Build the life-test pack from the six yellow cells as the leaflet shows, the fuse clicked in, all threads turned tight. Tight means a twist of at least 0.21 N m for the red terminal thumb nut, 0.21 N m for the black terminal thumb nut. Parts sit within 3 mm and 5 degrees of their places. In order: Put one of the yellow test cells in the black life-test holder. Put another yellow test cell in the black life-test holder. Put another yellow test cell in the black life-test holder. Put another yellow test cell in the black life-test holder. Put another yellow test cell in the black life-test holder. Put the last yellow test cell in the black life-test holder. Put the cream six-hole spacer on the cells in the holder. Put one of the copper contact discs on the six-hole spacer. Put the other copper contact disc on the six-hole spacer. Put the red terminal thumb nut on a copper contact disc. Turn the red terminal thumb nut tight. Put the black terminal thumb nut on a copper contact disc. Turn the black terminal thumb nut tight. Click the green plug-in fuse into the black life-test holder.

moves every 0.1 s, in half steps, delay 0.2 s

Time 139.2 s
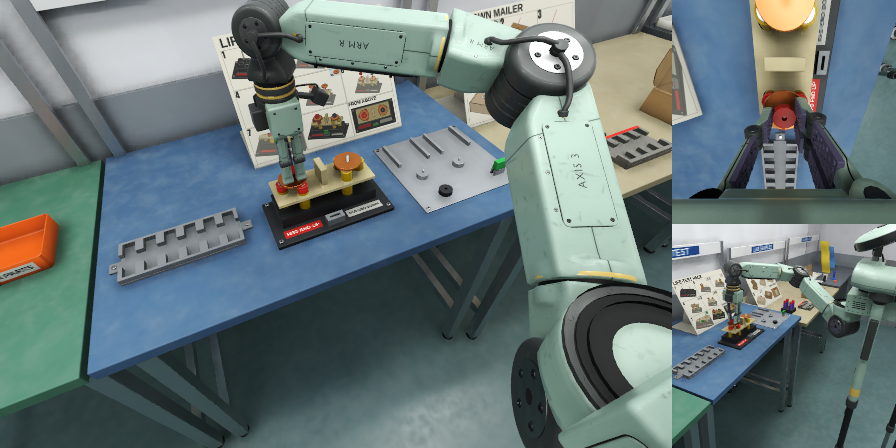C548 R471600377499600501531501405027e557551353

hold
hold
R500498500500500500510
R500498500500500500507
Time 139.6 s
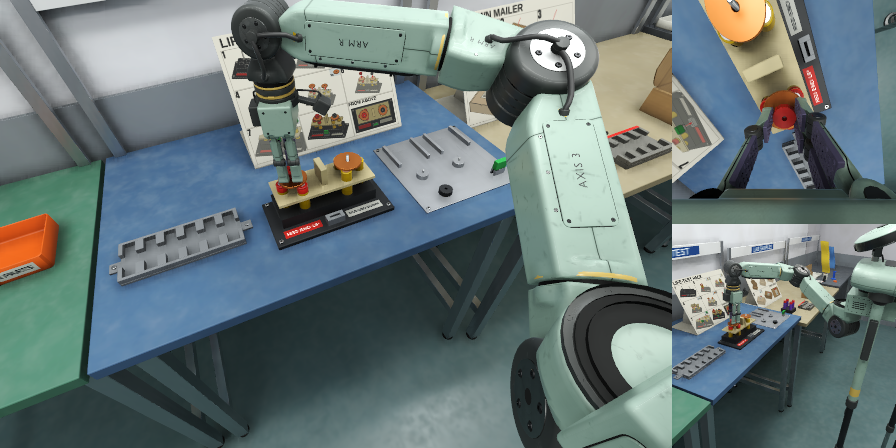C548 R471600377500600500501500400027e557550352

hold
hold
R499502498498492501500
R499500498500452500500
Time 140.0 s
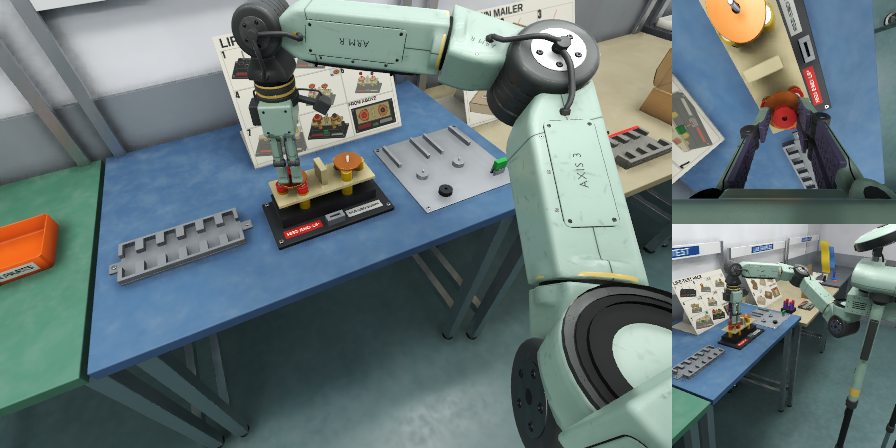C548 R471600377500600500501500400034e557550352

R500500500500412500500
R500500500500392500500
R500502500500390500500
R500500500500386500500e497532513
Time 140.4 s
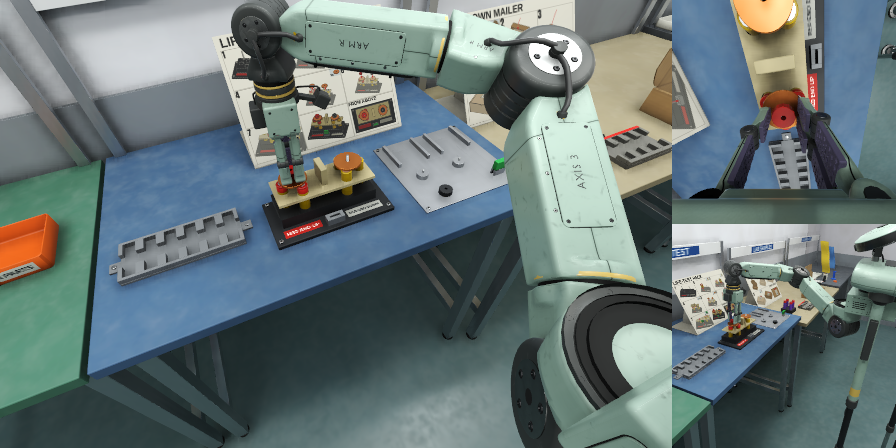C548 R471600377499600500535500406034e557552353

R500500500500386500500
R501500502500386500500
R500500500500388500500
R499500498501390502500
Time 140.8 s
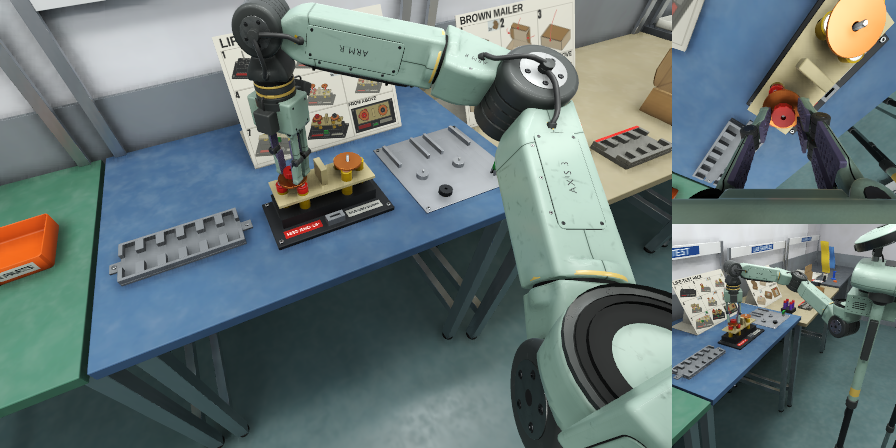C548 R471600377500600500588500452034e556558355

R500500500501388502500
R500500500500386500500e500498500
R500502500500386500500
R500500500500386500500
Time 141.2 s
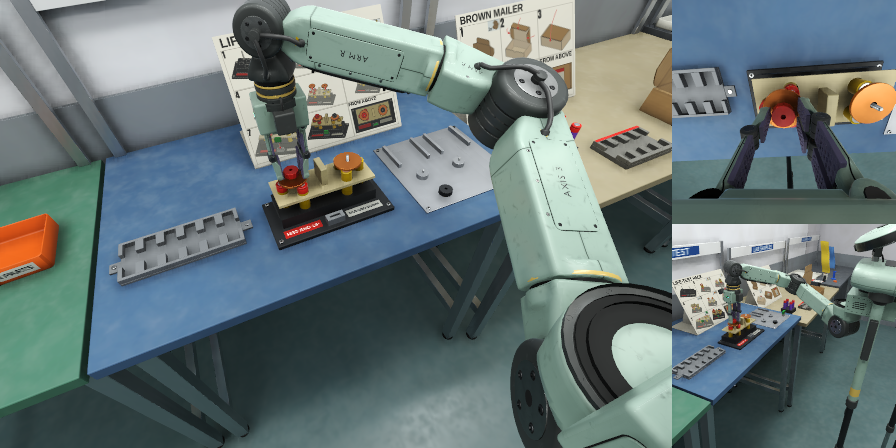C548 R471600377499600500590501543034e556562357

R500502500500388500500e501494497
R500500500501386502500
R500498500501388502500
R500500500500388500500e500500500
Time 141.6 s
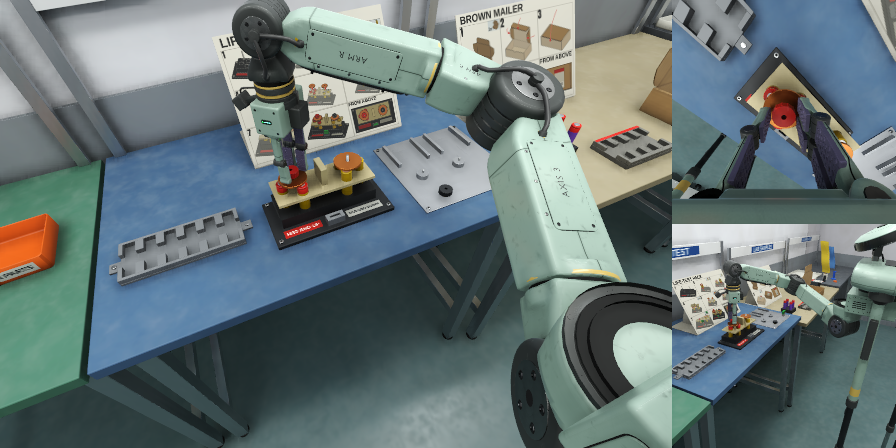C548 R471600377500600499538501593034e556562357

R500500500500388500500e500486496
R500498500500388500500
R500500500500388500500
R500502500500390500500e502496499
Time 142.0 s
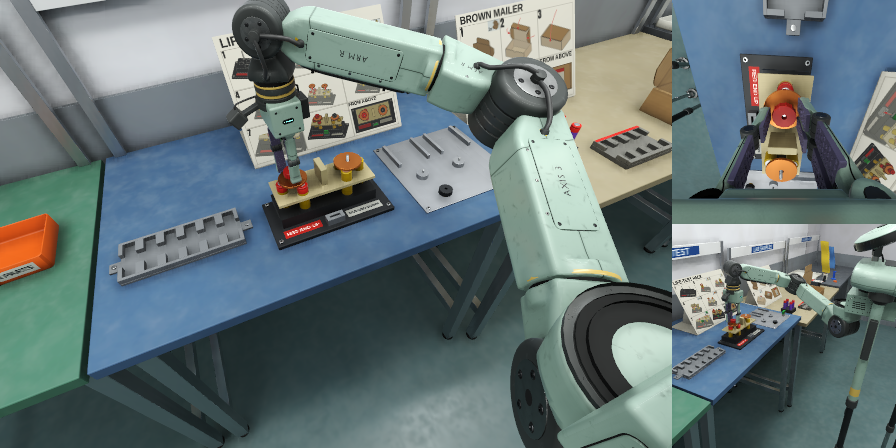C548 R471600377500600500456500590034e556561357

R500500500500388500500
R500498500501388502500
R500502500501386502500e502498499
R501502502500388500500e502484495
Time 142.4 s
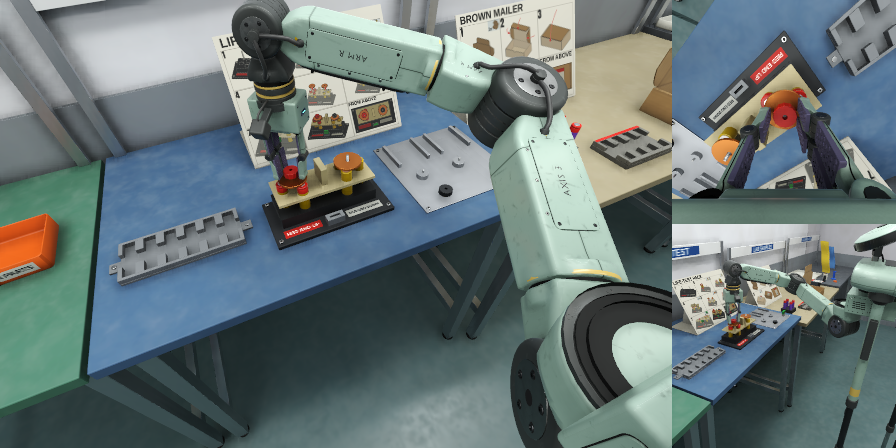C548 R471600377500600500402500519034e556562357

R500498500500390500500
R499498498500388500500
R500502500500396500500
R500500500500434500500
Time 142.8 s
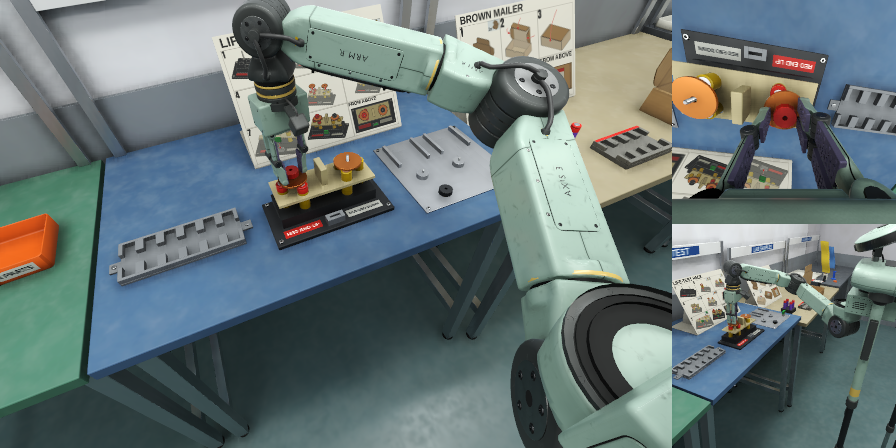C548 R471600377500600500415499447034e556562357

R500500500500476500500
hold
R500500500500500500486
hold
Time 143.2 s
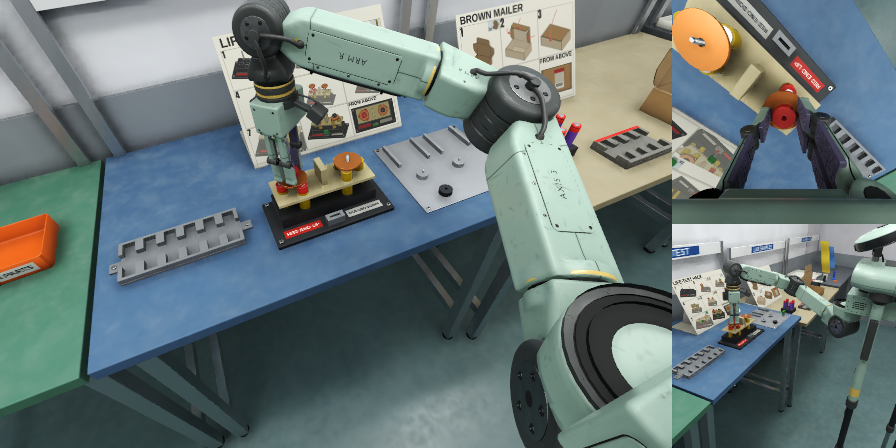C548 R471600377500600500460499408034e555564358

R500502500
hold
hold
hold
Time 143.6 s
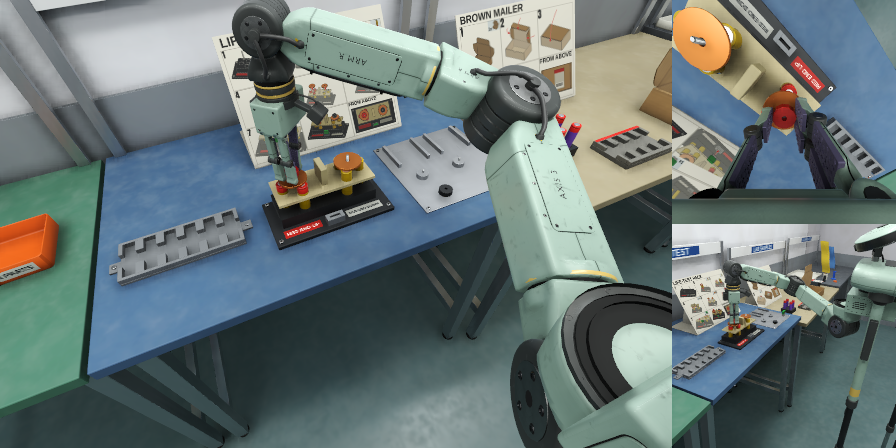C548 R471600377500600500460500408028e555564358

R500502500500508500490
R500502500500546500500
R500502500500588500500
R500502500500610500500
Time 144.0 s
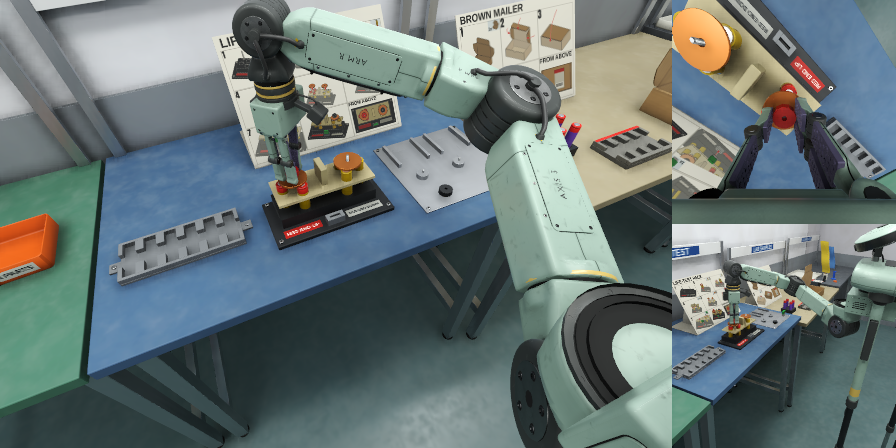C548 R471600377500600500458500409027e555564358

R500502500500612500500
R500502500500614500500
R501502502499612498500
R501502502499612498500
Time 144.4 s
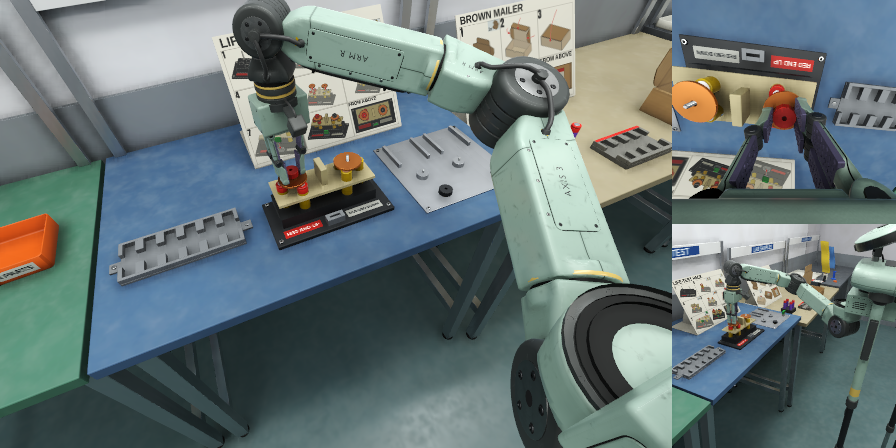C548 R471600377499600500408499460027e556561356

R501502502499614498500
R501502502501610497500
R501502502501614497500
R503502501499614498500e501482493
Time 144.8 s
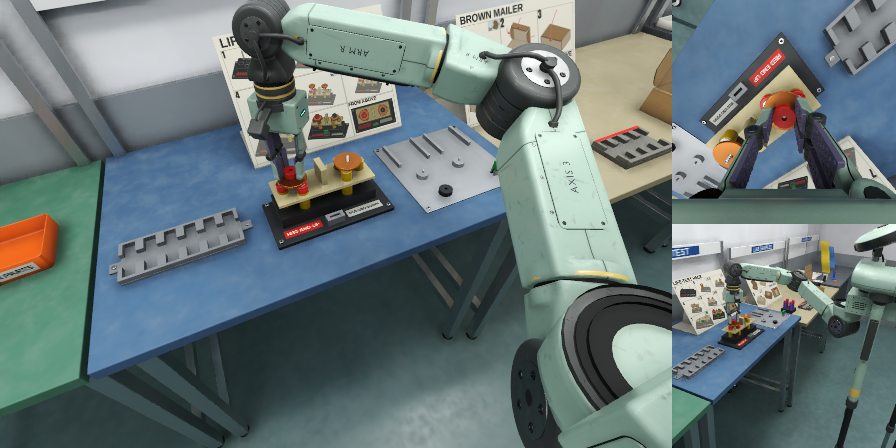C548 R470600377499600500409499541027e557556355

R503500501499612498500e501494497
R503500501499612498500
R503500501499610498500e503504501
R503500501499612498500
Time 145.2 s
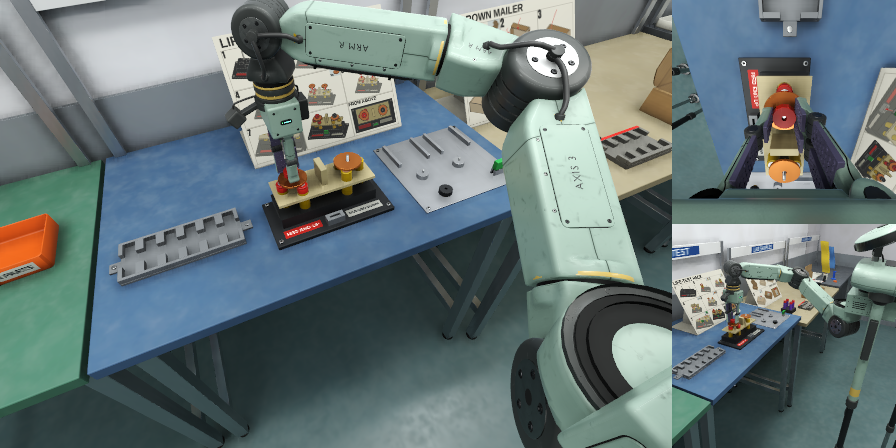C548 R470600377499600500461500592027e557553353

R504500500499612498500e501504502
R504500500499612498500e502508504
R504500500497614499500
R504500498497612499500e500502500
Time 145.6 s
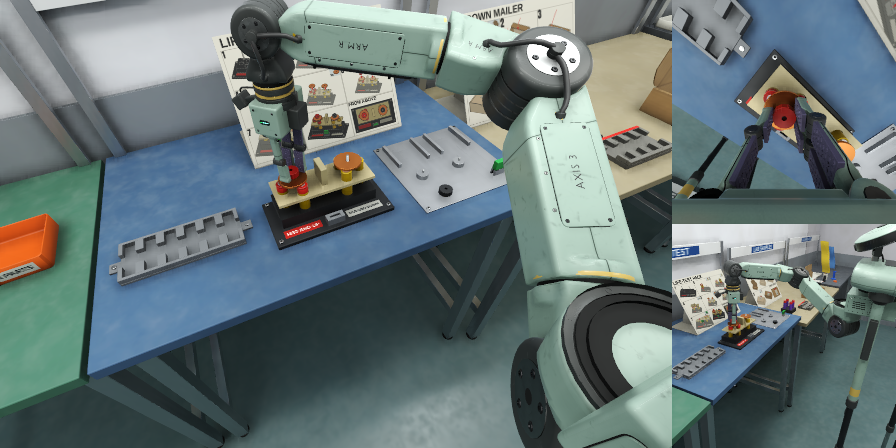C548 R470600377499600501550500586027e557552353

R504500498499614498500
R504500498499612498500e501504502
R504500498499612498500e502508504
R504500498497614499500
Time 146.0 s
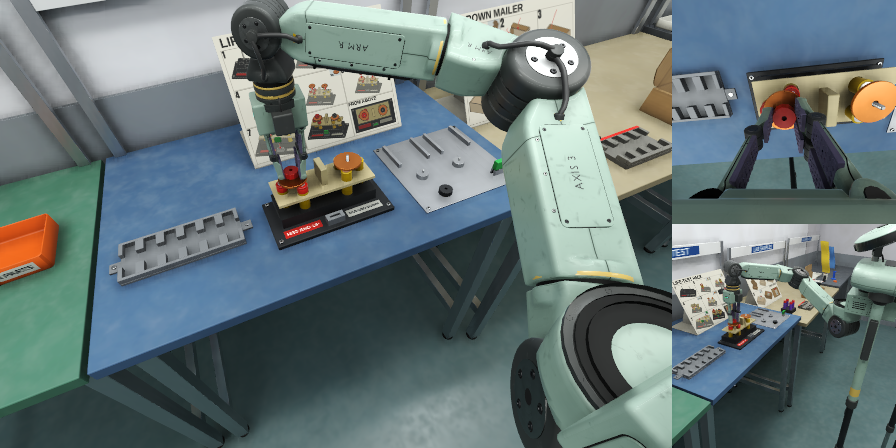C548 R470600377499600500595501530027e557552353

R504500498498612501500e498500501
R501500497499610498500e500502500
R501500497499610498500
R501500497499612498500
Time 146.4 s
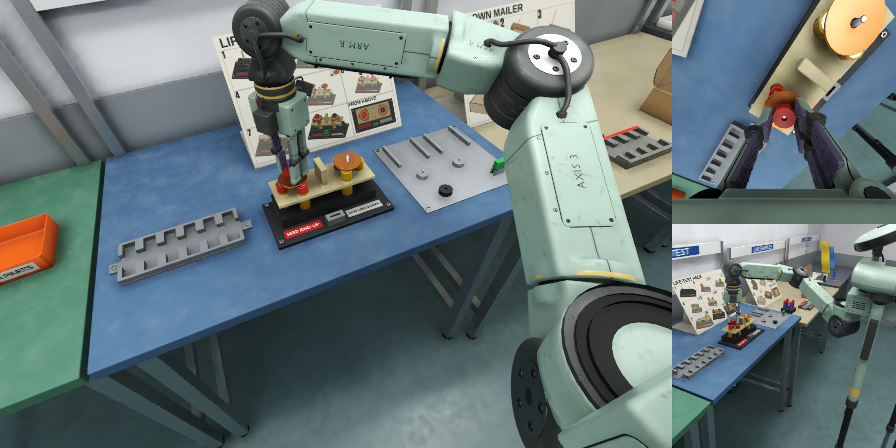C548 R470600377499600500580501440027e557552353

R502500499499604498500
R502500499500566500500e499488494
R500500500498526501500
hold
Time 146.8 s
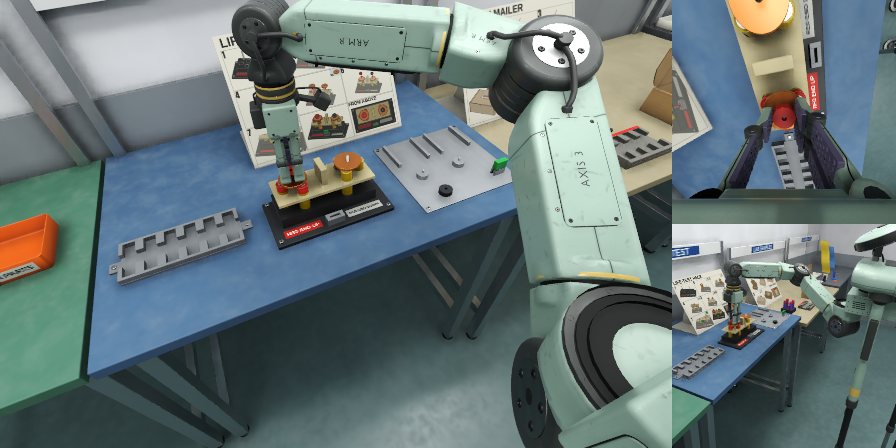C548 R471600377499600500512501401027e557548351

hold
R500500500500498500510
R500500500500498500507
hold
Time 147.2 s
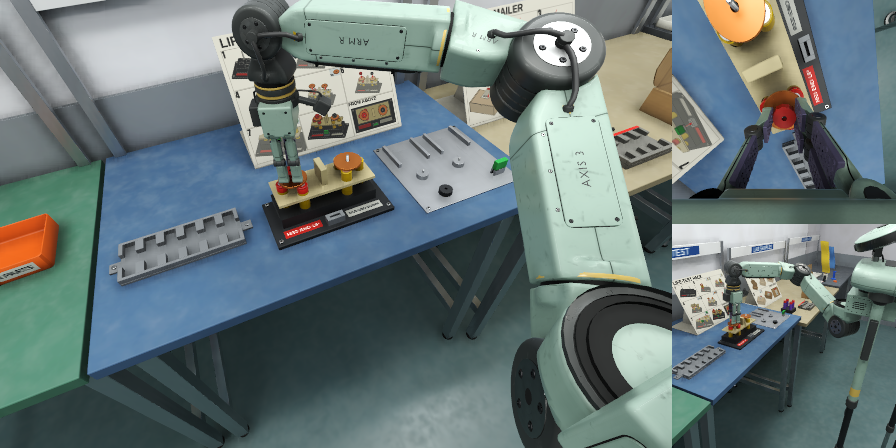C548 R471600377499600500501500400027e557548351

hold
R499500498498492501500
R499500498500456500500
R500500500500416500500
